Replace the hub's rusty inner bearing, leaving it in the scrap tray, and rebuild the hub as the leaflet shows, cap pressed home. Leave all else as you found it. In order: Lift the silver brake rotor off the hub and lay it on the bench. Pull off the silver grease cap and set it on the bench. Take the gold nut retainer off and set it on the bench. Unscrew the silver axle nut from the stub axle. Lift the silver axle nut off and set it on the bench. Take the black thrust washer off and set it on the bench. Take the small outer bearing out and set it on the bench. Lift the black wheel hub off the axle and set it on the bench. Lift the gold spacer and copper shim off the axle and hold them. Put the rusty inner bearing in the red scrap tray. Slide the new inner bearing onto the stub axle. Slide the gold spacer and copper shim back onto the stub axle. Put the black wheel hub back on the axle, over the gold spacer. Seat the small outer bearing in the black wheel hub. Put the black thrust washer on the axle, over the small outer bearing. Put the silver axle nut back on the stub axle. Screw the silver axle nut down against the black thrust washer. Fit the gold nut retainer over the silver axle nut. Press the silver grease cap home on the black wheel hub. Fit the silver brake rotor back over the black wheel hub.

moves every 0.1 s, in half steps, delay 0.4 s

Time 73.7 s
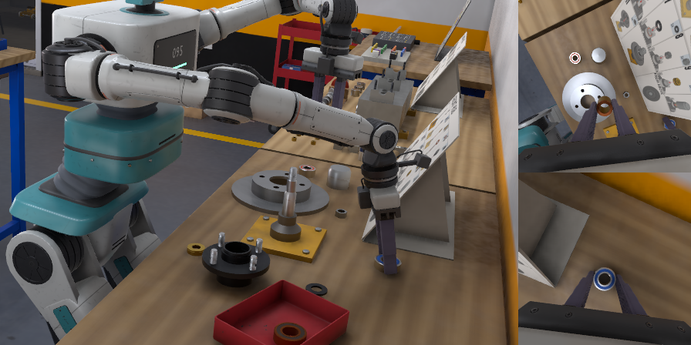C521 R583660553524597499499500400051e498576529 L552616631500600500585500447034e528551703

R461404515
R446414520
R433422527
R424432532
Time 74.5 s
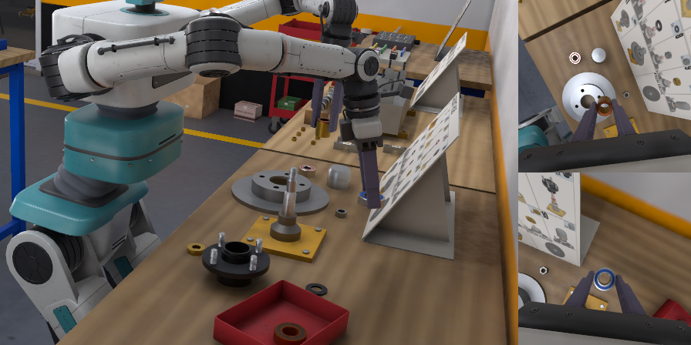C521 R567626560525597499499500400051e488552518 L552616631500600500585500447034e528551703

R405484538501500502500e468466486
R417494534e476476491
R435500526
R463502515
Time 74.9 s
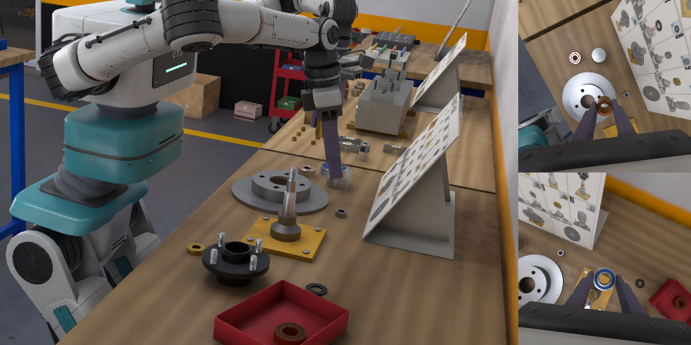C521 R547617568525597499499500400051e480542513 L552616631500600500585500447034e528551703

hold
hold
hold
R501520502
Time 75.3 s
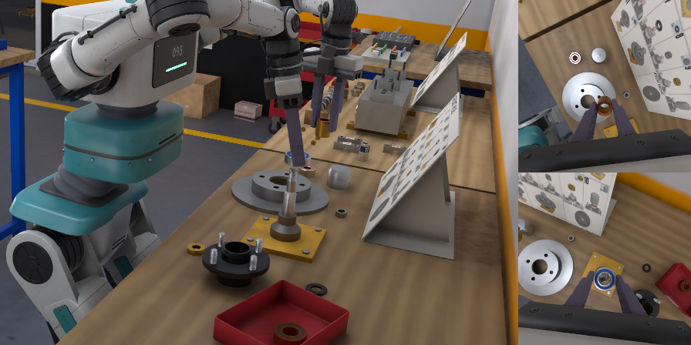C521 R533617573525597499499500400051e475538512 L552616631500600500585500447034e528551703

R501542502
R501564502
R500578500
R498588501
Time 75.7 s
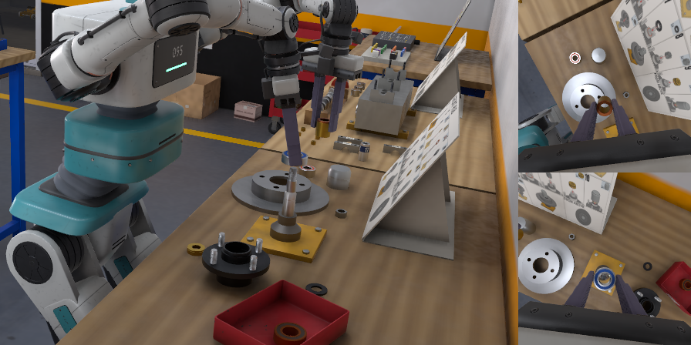C521 R533618573524597500499500400051e476539512 L552616631500600500585500447034e528551703

R500586500e523532507
R500566500e520526508
R498542501e512518504
R498520501e504506501
